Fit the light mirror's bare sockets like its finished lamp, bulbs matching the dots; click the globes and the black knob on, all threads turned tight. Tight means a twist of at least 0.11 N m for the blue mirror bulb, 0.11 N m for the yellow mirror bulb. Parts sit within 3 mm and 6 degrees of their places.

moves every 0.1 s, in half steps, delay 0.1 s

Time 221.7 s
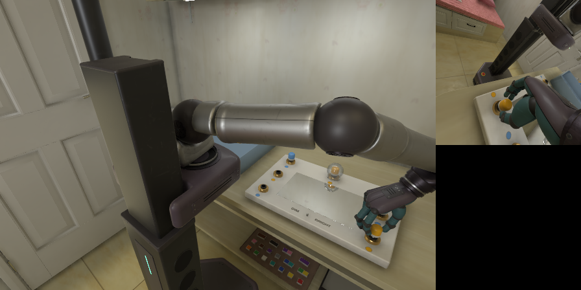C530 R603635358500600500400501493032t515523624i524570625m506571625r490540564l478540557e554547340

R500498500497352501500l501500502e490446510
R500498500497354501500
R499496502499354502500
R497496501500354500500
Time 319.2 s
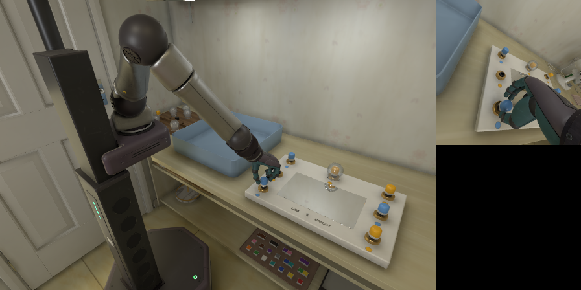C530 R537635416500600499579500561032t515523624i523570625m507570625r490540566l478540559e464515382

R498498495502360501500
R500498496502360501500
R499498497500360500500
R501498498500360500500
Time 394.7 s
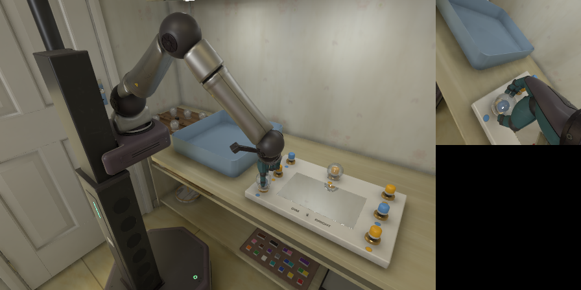C530 R537633416500600500523500597048t516516624i524578625m507579625r490543556l478542551e480513399

hold
hold
hold
R498504499
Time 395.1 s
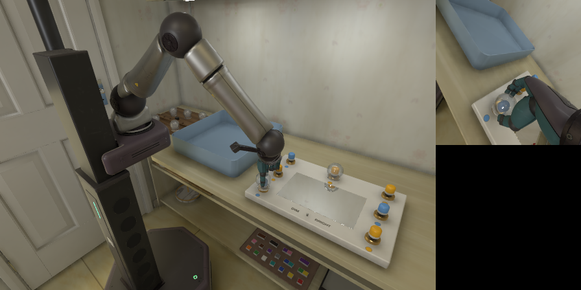C530 R537633416500600500523501597048t516516624i524578625m507579625r490543556l478542551e481513400

R498500499
R496502498
R495502497
R497504496
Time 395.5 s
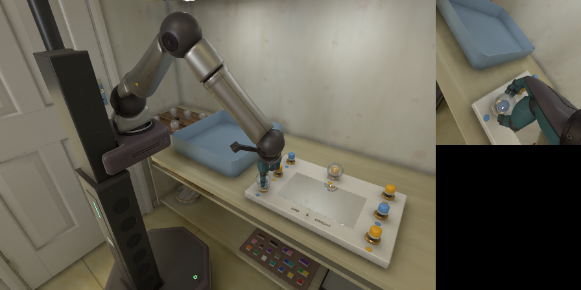C530 R537633416500600500523500597048t516516624i524578625m507579625r490543556l478542551e480513400

R500504496
R502504496
R503504499
R501504503t501532492
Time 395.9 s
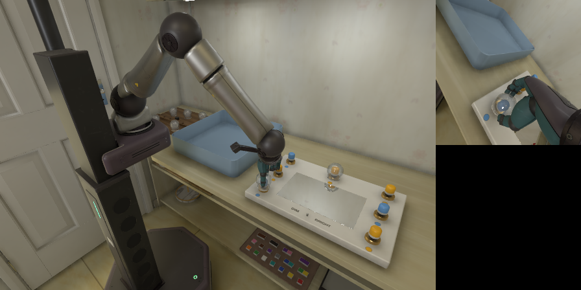C530 R537633415500600500523500597048t516516624i524578625m507579625r490543556l478542551e480513400

R500504504
R497504505
R494504506
R494504503
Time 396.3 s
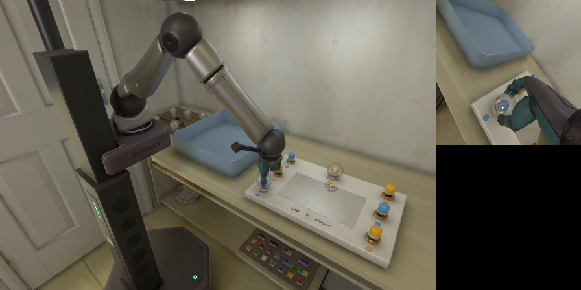C530 R537633416499600500523500597048t516516624i524578625m507578625r490543556l478542551e481513400

R493504501
R495504497
R496504495
R499506497
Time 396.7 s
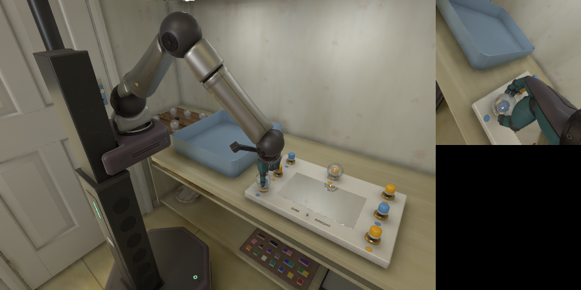C530 R537633416500600500523500597048t515516624i524578625m507579625r490543556l478542551e480513400

R500508500e507506504
R500510500
hold
hold
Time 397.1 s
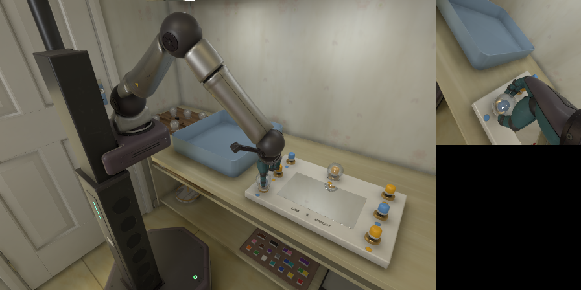C530 R537633416500600500523500597048t515516624i524578625m507579625r490543556l478542551e481513401

hold
R497482501
R497458501
R499436502
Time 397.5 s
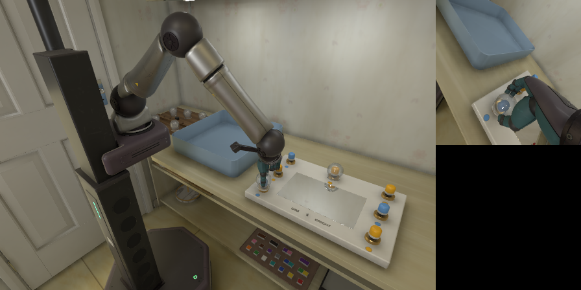C530 R537633416499600499523501597048t515516624i524578625m507579625r490543556l478542551e481513401

R497428501
R497446501
R497468501
hold
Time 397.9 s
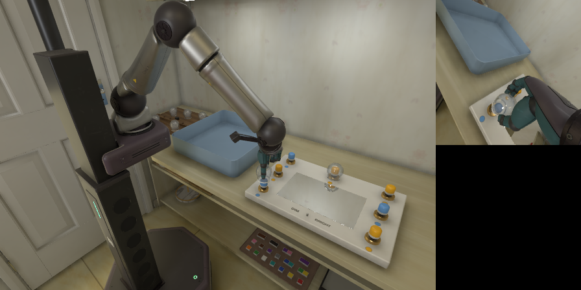C530 R537623416500600500523500597048t515516624i524578625m507579625r490543556l478542551e477507403

hold
hold
hold
R500512500
R500528500
